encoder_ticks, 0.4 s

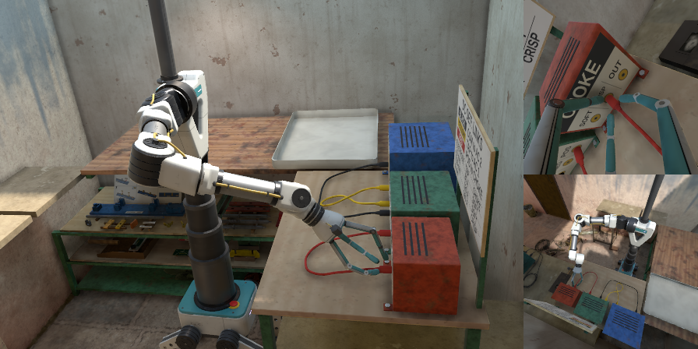R joints 102 73 -121 92 -117 24 37, 682 -433 73, 75 4 -67, -66 -4 -75, 36, tips 0 -22 198, 22 13 199, -22 13 199. Torso joints 390. Base. Camera 723 -1508 867, -26 86 -43, 96 24 -11
3204,2877,670,3098,719,2324,2467,36,0,-22,198,22,13,199,-22,13,199,390,0,0,2048

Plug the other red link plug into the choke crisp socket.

3331,2952,699,3178,893,2587,2309,63,0,-38,199,32,19,199,-33,19,199,390,0,0,2048
